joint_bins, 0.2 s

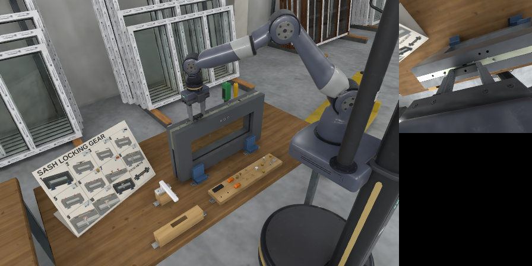R joints -46 50 57 0 74 46, 460 410 1053, 0 -1 -100, 0 -100 1, 53. Torso joints 588. Base. Camera -336 953 1629, 67 -47 -57, -60 -80 -6

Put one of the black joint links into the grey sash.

128 129 128 128 127 128 100 128 128 128 128
